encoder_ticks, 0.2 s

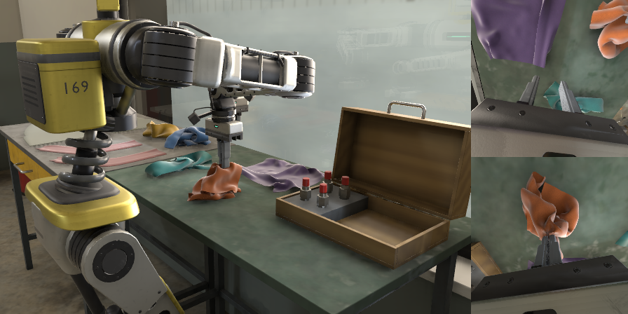R joints 80 4 -99 92 -100 81 90, 365 58 844, -1 -1 -100, 1 100 -1, 2. L joints 88 39 -100 89 88 -78 -44, 489 191 878, 0 0 -100, -100 7 0, 40. Torso joints 405. Base. Camera -343 -896 1207, 59 76 -28, 78 -62 -1
2958,2095,920,3091,909,2969,3067,2,3046,2493,910,3059,3054,1156,1549,40,405,0,0,2048

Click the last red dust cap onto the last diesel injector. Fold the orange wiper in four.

2935,2087,903,3053,889,2945,3045,0,3046,2493,910,3059,3054,1156,1549,40,405,0,0,2048
